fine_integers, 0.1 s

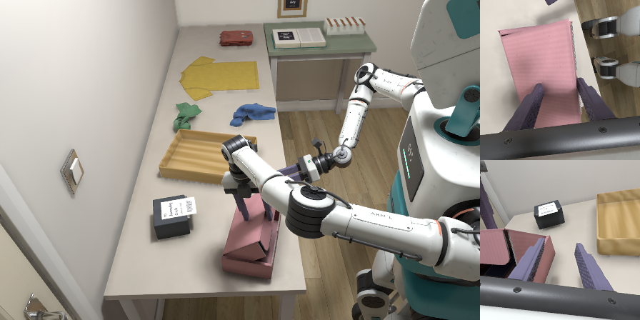R 490 -194 112, 90 29 -32, 18 -92 -34, 57. L 497 -15 145, -22 0 -98, -98 0 22, 63. Base. Camera 380 675 988, 17 -73 -66, -98 -20 -3
48957,-19363,11250,-22725,636,-15396,5680,49683,-1493,14464,20988,-21095,-2386,6318,0,0,0

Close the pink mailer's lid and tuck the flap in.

51264,-19098,11792,-22553,2268,-14377,5680,49327,-1432,13777,21271,-21382,-1830,6179,5,-7,-1
